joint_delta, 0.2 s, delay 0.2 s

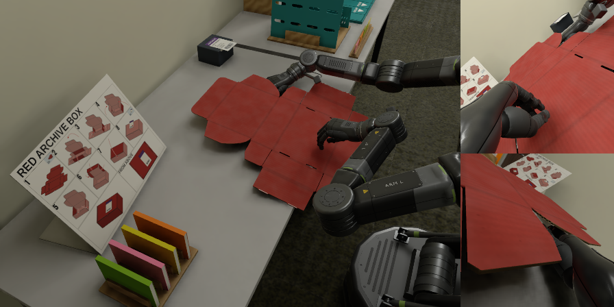R joints 65 20 -30 43 89 -56 -67, 726 -170 740, 26 33 -91, 55 72 42, 28, tips 55 104 74, 27 143 97, 4 150 106, -18 145 97, -39 123 85. L joints 76 30 -86 136 11 -100 86, 437 37 820, 34 -5 -94, -93 12 -34, 1, tips 30 -50 121, 24 -71 129, 4 -62 130, -13 -55 123, -28 -54 109. Torso joints 176. Base. Camera 275 964 1647, 35 -63 -69, -89 -46 -3

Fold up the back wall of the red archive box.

R500500500500500500500499i500500500m500503496r500500500 L500500500500500500500529t526447452i503426467m501411475r496416480l487434479 B500500500
